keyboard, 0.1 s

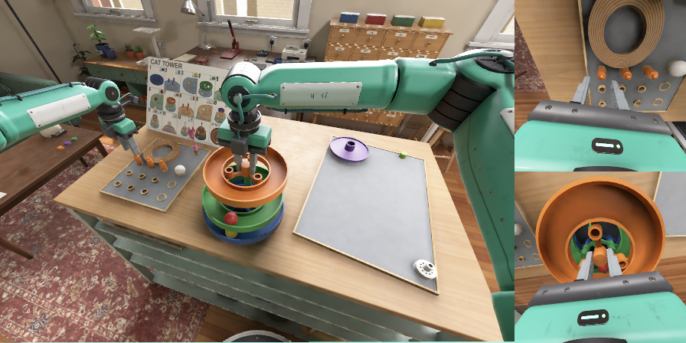R -28 378 386, -1 100 0, 95 1 -30, 25. L -446 476 579, -1 100 0, 87 1 -50, 39. Base. Camera 560, 0 71 70, 100 0 0

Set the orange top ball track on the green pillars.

R> a2 f6 x25
